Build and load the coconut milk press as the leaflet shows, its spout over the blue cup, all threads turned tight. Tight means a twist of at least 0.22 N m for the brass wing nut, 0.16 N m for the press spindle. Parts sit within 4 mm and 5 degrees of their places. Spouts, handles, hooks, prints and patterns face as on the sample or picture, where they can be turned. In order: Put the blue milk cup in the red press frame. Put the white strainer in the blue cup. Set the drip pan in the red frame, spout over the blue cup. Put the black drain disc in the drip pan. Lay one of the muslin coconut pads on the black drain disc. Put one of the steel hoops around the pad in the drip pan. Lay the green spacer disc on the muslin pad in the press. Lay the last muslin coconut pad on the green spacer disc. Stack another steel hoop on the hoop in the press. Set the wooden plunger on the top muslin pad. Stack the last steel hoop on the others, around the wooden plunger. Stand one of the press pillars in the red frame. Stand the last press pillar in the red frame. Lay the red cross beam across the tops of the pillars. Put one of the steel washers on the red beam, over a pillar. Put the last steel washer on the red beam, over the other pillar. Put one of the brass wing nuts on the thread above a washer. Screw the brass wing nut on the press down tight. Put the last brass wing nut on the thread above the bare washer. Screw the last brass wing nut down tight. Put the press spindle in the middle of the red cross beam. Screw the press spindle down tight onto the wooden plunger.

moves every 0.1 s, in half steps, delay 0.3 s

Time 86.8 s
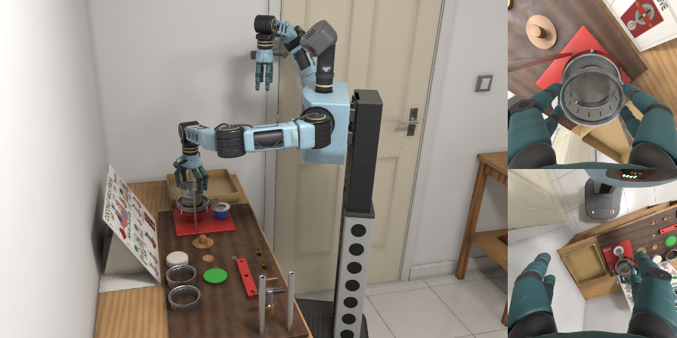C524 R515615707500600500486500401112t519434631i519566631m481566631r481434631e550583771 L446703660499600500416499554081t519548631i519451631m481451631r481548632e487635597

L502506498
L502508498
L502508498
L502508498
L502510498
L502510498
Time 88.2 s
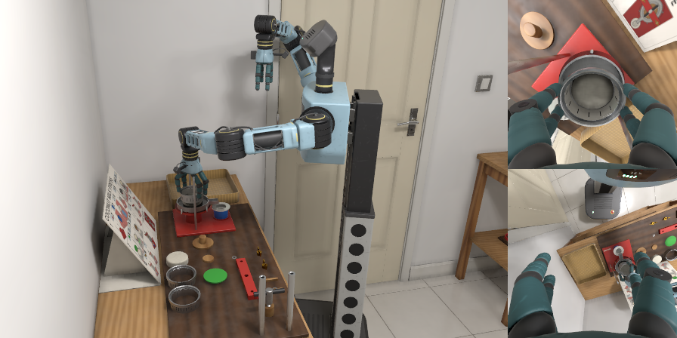C524 R515615707500600500486500401112t519434631i519566631m481566631r481434631e550583771 L446709660499600500416499554081t519548631i519450631m481451631r481548632e487637597

L502510498
L502510498
L502512498
L502512500
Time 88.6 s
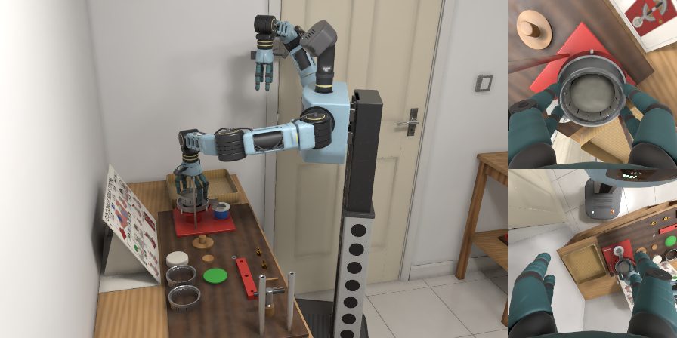C524 R515615707500600500486500401112t519434631i519566631m481566631r481434631e550583771 L446711660499600500416500554081t519548631i519450631m481451631r481548632e487638598

L502512500i501517500m501517500r501484500
L502510500i501517500m501517500r501484500
L502510498i501517500m501517500r501484500
Li501516500m501517500r501484500
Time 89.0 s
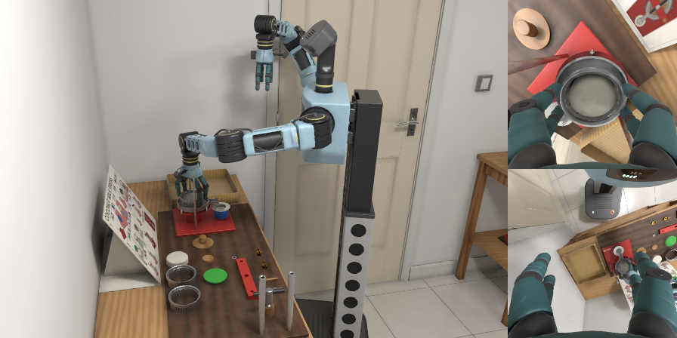C524 R515615707500600500486500401112t519434631i519566631m481566631r481434631e550583771 L446714660499600500416499554081t519548631i519450631m481451631r481548632e487640598

Li501516500m501517500r501484500
Li501516500m501517500r501484500
Lt499490501i501516501m501517501r501484501
Li501516501m501517501r501484501
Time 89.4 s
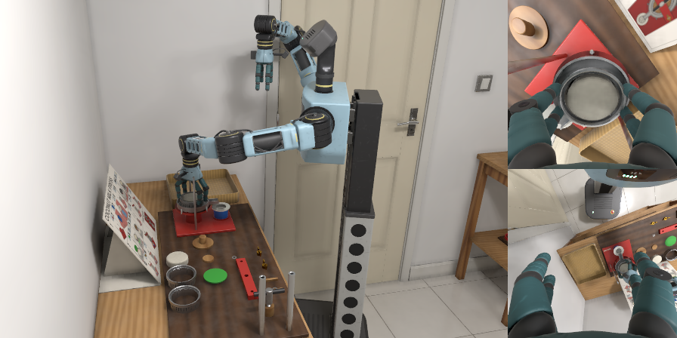C524 R515615707500600500486500401112t519434631i519566631m481566631r481434631e550583771 L446715660499600500416500554083t519549631i519449631m481449631r481549632e488640599

Lt499492501i501512501m501513501r501488501
Lt500497500i500504500m500504500r500496500
Lt500501500i500499500m500499500r500501500
Lt500503500i500497500m500497500r500503500
Lt500505500i500495500m500495500r500505500
Lt500507500i500494500m500494500r500507500
Li500497500m500496500r500505500
Lt500503500m500499500
L502496498r500500499
L502476498
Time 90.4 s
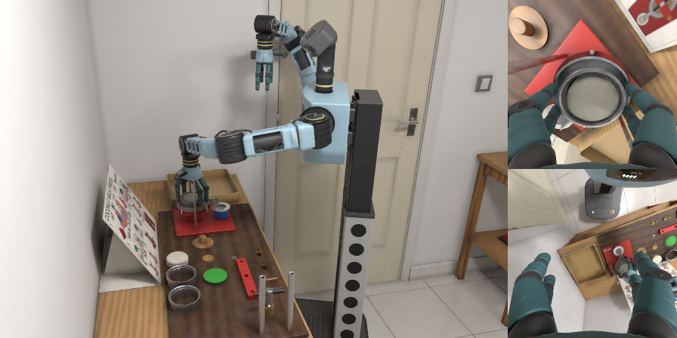C524 R515615707500600500486500401112t519434631i519566631m481566631r481434631e550583771 L446715660499600500416499554095t519556631i519444631m481444631r481556632e488640598

L503450496
L505412493
L506384489
Re498502500 L508362483e504434474
L509354477500502498500
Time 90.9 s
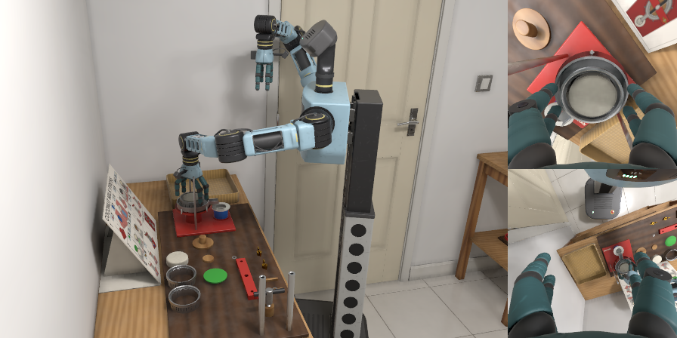C524 R515615707500600500486500401112t519434631i519566631m481566631r481434631e550583771 L446710660499600500416499554096t519556631i519444631m481445631r481555631e487637596

L513364465
L518382454498504498500
L526418431498506498500
L533452408498508498500
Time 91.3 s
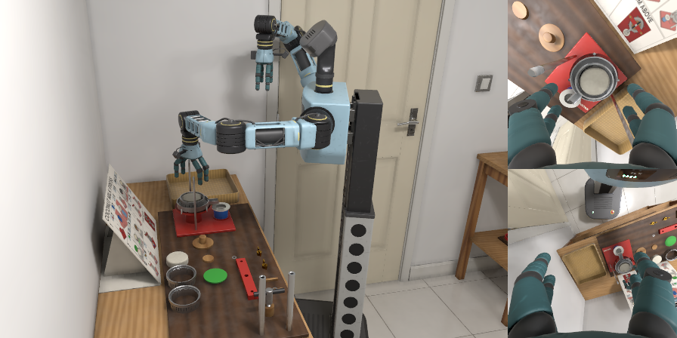C524 R515615707500600500486500401112t519434631i519566631m481566631r481434631e550583771 L447686657499600501416499554095t519556631i519444631m481445631r481555631e489625590

L541484380500510498500
L545504363500510498500
L546530359500512498500
L545552367498512498500
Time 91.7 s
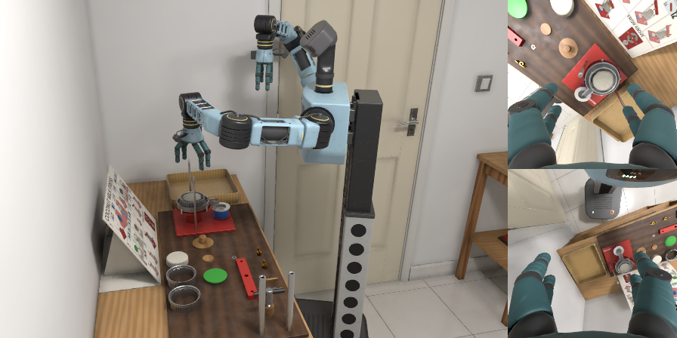C524 R515615707500600500486500401112t519434631i519566631m481566631r481434631e550583771 L451672644499600500418499557095t519556631i519444631m481445631r481555631e495621576

L543578379498510498500
L539598390498508498500
L536608398498508500500
L534612400498508500500
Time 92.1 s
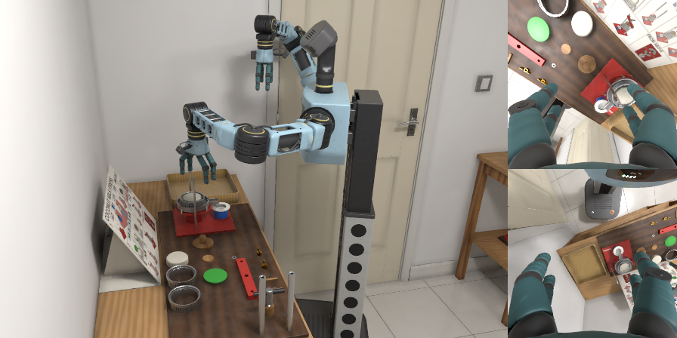C524 R515615706500600500486500401112t519434631i519566631m481566631r481434631e550583771 L458678619499600501422499563095t519556631i519444631m481445631r481555631e509626558

L536612402498508500500
L536612402500508500500
L536612402500508500500
L534610402498508500500
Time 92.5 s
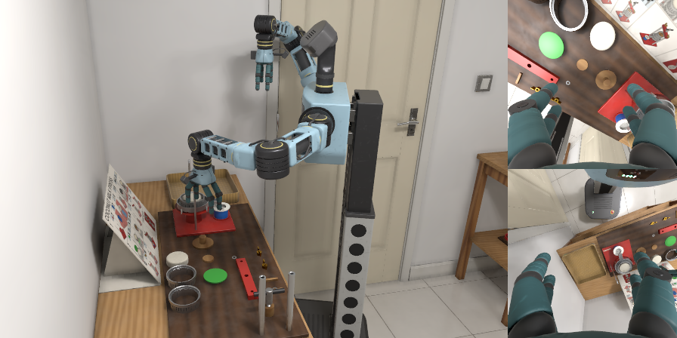C524 R515615706500600500486500401112t519434631i519566631m481566631r481434631e550583771 L464698600500600501426500567095t519556631i519444631m481445631r481555631e522632548

L533606406498508502500
L530598413498506502500
L526578431500506502500
L519556450
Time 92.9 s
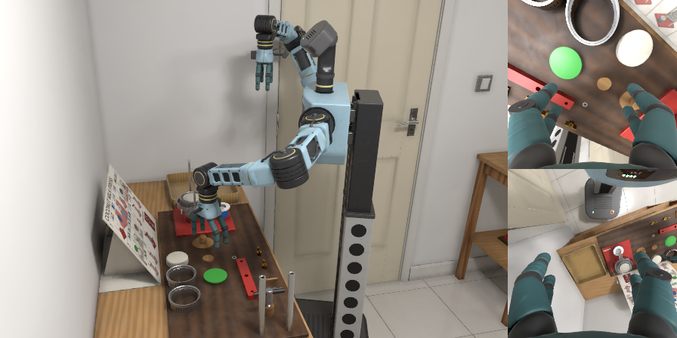C524 R515615706500600500486500401112t519434631i519566631m481566631r481434631e550583771 L470718582501600501429500571095t519556631i519444631m481445631r481555631e531635544

L512530471
L506512489
hold
hold
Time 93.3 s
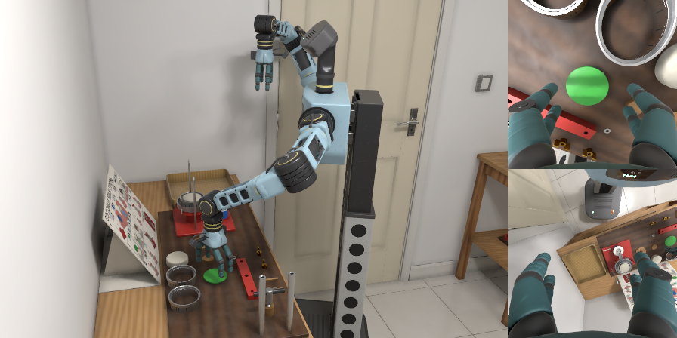C524 R515615706500600500486500401112t519434631i519566631m481566631r481434631e550583771 L474732570500600501432500573095t519556631i519444631m481445631r481555631e533636544

hold
hold
hold
hold
hold
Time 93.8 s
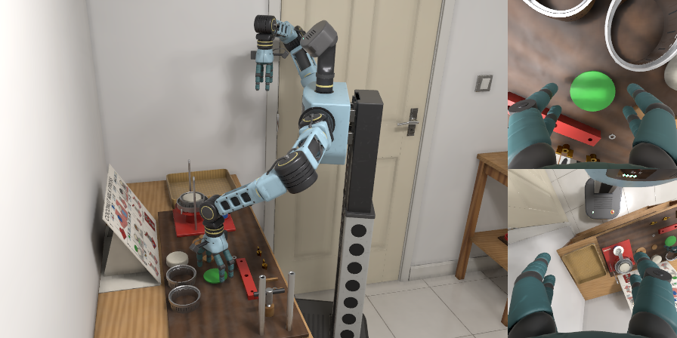C524 R515615706500600500486500401112t519434631i519566631m481566631r481434631e550583771 L474733569500600500432500573095t519556631i519444631m481445631r481555631e533636544

L501498504
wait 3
L502506502t500496500i500504500m500504500r500494500
L502516502
L502524502t500496500i500504500
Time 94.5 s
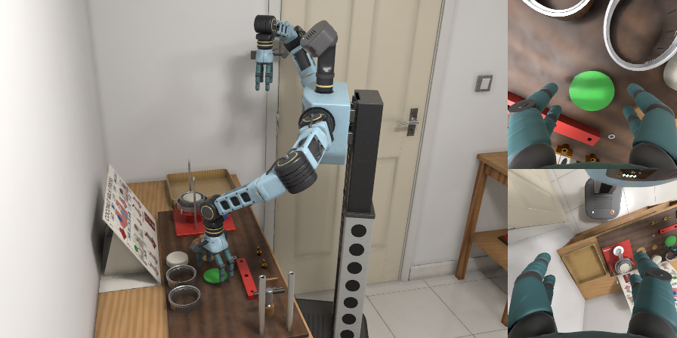C524 R515615706500600500486500401112t519434631i519566631m481566631r481434631e550583771 L474733569500600500432500573095t519556631i519444631m481445631r481555631e533636544

L502524502t500496500i500504500m500504500r500494500
L504520503t500496500i500504500m500504500r500494500e485498504
L504514501t500496500i500504500m500504500r500494500e487498504
Lt500496500i500505500m500504500r500494500
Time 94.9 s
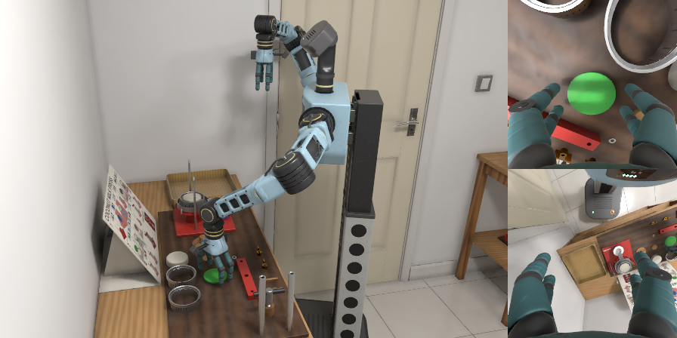C524 R515615706500600500486500401112t519434631i519566631m481566631r481434631e550583771 L474737570500600501432500573087t519552631i519448631m481448631r481549631e531638544

Lt500495500i500505500m500504500r500494500
Li500505500m500504500r500494500
Lt500495500i500505500m500504500r500494500
Lt500495500i500505500m500504500r500495500
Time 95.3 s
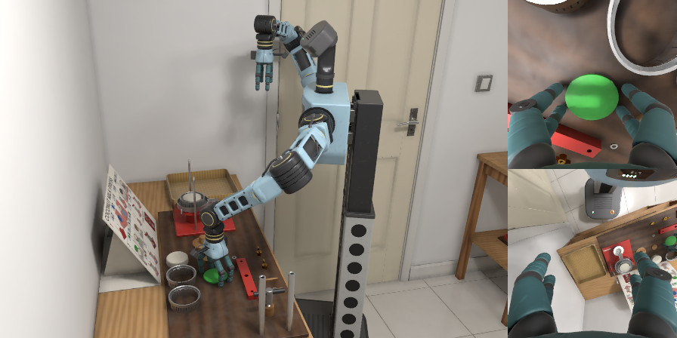C524 R515615706500600500486500401112t519434631i519566631m481566631r481434631e550583771 L474739569500600500432500573077t519547631i519453631m481453631r481543631e530637545

Lt500495500i500505500m500504500r500495500
Lt500495500i500499500m500504500r500500501
Lt500495500i500499500m500504500r500500501
Lt500499500i500503500m500502500r500497500
